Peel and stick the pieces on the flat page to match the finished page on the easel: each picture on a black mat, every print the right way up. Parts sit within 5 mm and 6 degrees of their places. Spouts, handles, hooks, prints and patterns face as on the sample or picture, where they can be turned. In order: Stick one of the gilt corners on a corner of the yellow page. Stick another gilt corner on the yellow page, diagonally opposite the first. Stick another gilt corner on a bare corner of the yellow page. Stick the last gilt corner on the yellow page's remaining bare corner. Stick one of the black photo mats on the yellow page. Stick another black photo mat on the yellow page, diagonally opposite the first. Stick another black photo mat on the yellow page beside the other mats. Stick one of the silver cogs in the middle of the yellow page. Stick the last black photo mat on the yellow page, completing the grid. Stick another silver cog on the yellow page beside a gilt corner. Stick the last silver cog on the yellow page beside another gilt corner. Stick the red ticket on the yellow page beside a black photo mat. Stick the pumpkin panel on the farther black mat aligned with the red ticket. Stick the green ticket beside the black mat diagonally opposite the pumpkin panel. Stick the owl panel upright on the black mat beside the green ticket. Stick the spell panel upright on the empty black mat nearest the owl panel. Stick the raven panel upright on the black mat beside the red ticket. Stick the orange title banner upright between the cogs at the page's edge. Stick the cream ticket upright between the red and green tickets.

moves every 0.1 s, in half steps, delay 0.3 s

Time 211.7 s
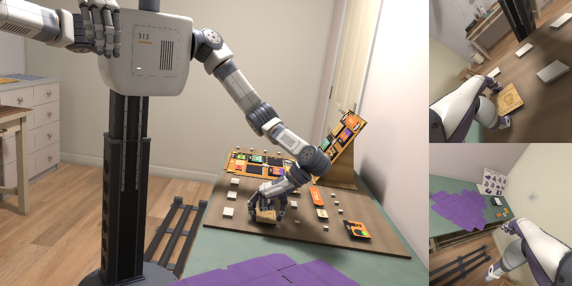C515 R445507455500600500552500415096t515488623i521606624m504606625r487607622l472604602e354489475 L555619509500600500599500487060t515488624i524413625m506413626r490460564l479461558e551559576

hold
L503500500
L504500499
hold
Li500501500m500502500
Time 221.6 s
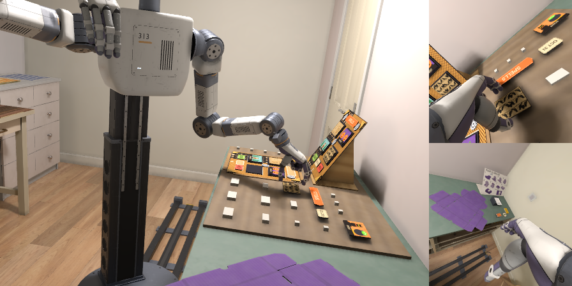C515 R445507455500600500552500415096t515488623i521606624m504606625r487607622l472604602e354489475 L586613575500600500401500512068t515495624i524412625m506412625r490460566l478461560e503581634

hold
hold
hold
hold
L500508500502500499500
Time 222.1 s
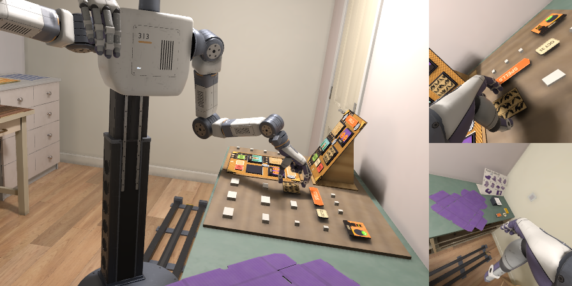C515 R445507455500600500552500415096t515488623i521606624m504606625r487607622l472604602e354489475 L586614573500600500401500512068t515495624i524412625m506412625r490460566l478461560e502582633

L500516503t500498500
L498522501t500497500i500501500m500501500r500500499l501500499
L498522501500502500500t500499500i500501500m500500499r499500500l501500500
L500516500m500502500r500500501
L501510502i500501500m500501500r500500501
hold
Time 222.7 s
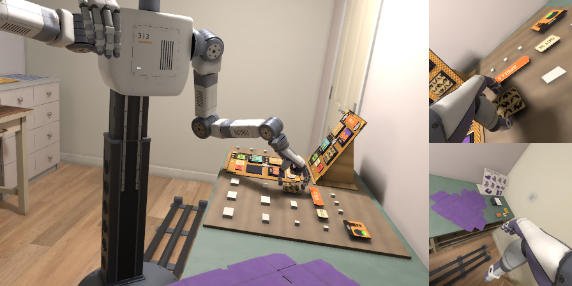C515 R445507455500600500552500415096t515488623i521606624m504606625r487607622l472604602e354489475 L586616574500600501401500512066t515493624i524412625m506412625r490460566l479461559e502582633

L500504500
hold
Lt500497500i500501500m500501500r500500499
Ll500500499
hold
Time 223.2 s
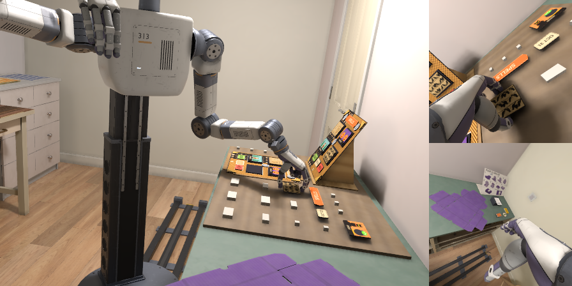C515 R445507455500600500552500415096t515488623i521606624m504606625r487607622l472604602e354489475 L586619574500600501401500513066t515493624i524413625m506413625r490460566l479461560e501582633

Lt500498500i500501500m500501500r500500499
L497498500t500498500r499500500
L493498500r500500499e502496513
L491500502t499500500i500502500m500502500r500500501l500500501e503494518
Le504496515
Lt500501500i500503500
Li500501500
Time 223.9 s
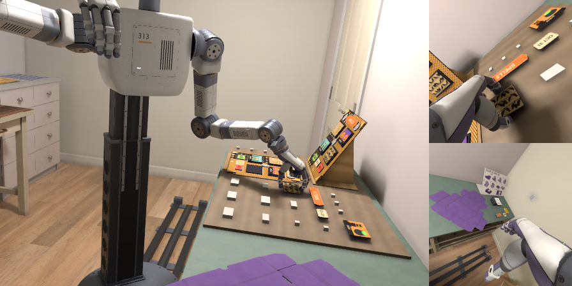C515 R445507455500600500552500415096t515488623i521606624m504606625r487607622l472604602e354489475 L586618574500600501401500513061t516490624i524414625m506414625r490460565l479461559e501582633

hold
Lt500498500i500501500m500501500
Lr500500499l500500499
L500502500r500500498
L500504500t500498500l501499498
Li500501500
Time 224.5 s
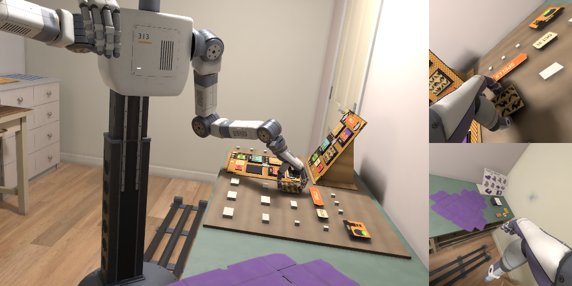C515 R445507455500600500552500415096t515488623i521606624m504606625r487607622l472604602e354489475 L585619574500600501401500513060t515490624i524416625m506416625r490460566l478461560e502581635

Lm500501500
L500502500
hold
hold
L498494501
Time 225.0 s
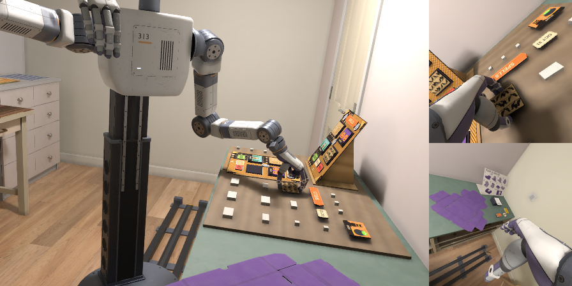C515 R445507455500600500552500415096t515488623i521606624m504606625r487607622l472604602e354489475 L585619574500600501401500513058t515489624i524416625m506416625r490460564l479460558e501581635

L498486501500504500500
L495474506500512500500
L494466512500522500500
L490464520500534500500
L487468525498544501500
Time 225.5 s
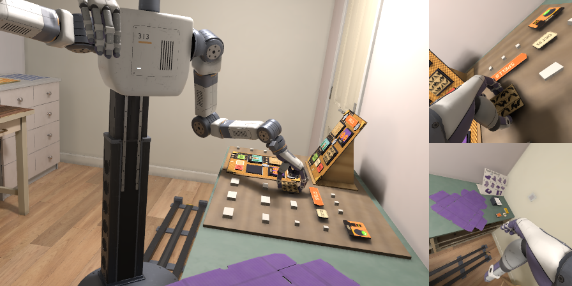C515 R445507455500600500552500415096t515488623i521606624m504606625r487607622l472604602e354489475 L585618574500600501401500514058t515489624i524416625m506416625r490460564l479460558e502581636

L483478533498558501500
L481490537498566501500
L479496541500572500500
L477498543500574500500
L477500543500574500500
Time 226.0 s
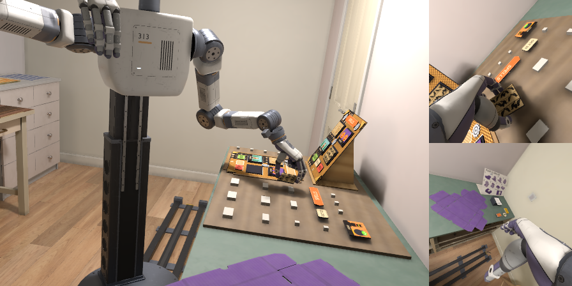C515 R445507455500600500552500415096t515488623i521606624m504606625r487607622l472604602e354489475 L582611579500600500410500543058t515489624i524416625m506416625r490460564l479460558e506572651

L479500541500574503500e555388566
L480500543500572503500e533428537
L479500541500574503500e505476514
L476500541498576501500e486516495
L475500539498576501500e493520490
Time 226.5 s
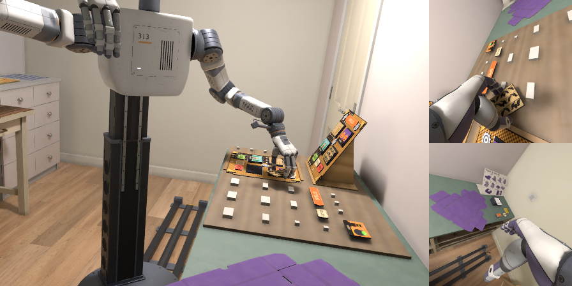C515 R445507455500600500552500415096t515488623i521606624m504606625r487607622l472604602e354489475 L577610589501600501451500587058t515489624i524416625m506416625r490460564l479460558e517546674

L476500541500576500500e512502496
L477500543500576500500e529488498
L479500541500576500500e525496493
L477500540501574502500e526498491
L477500540501576502500
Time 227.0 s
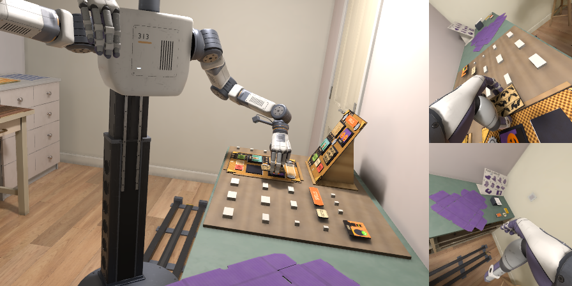C515 R445507455500600500552500415096t515488623i521606624m504606625r487607622l472604602e354489475 L571610599500600500511500599058t515489624i524416625m506416625r490460564l479460558e518545675

L477500543501576502500
L477500543500576500500e532484496
L477500543500574500500e522494493
L477500540501574502500e524490495
L479500541501574502500e530476500
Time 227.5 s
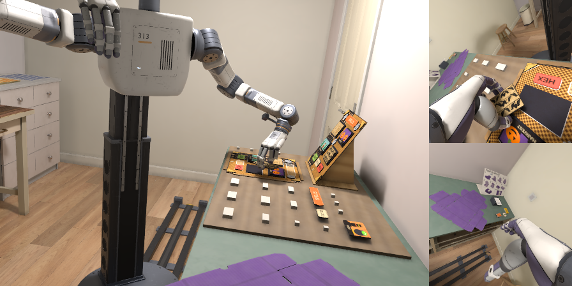C515 R445507455500600500552500415096t515488623i521606624m504606625r487607622l472604602e354489475 L565610609500600500568500573058t515489624i524416625m506416625r490460564l479460558e525542674

L479500539501570502500e530468503
L479502536500564500500e525468503
L483510530500552500500
L488520524500542500500
L492528516501528502500
